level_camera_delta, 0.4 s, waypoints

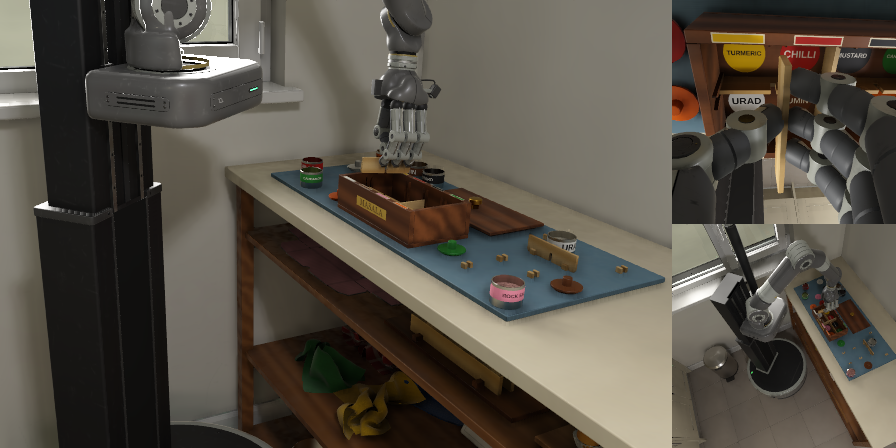R 134 385 1519, -4 99 -16, 49 -12 -86, 0, tips 0 -12 175, 30 10 177, 0 10 177, -30 10 177. Base. Camera 516, 1 33 94, 100 -4 0

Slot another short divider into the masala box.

R501521502502500494500t500526486i500486494m500484493r500486494
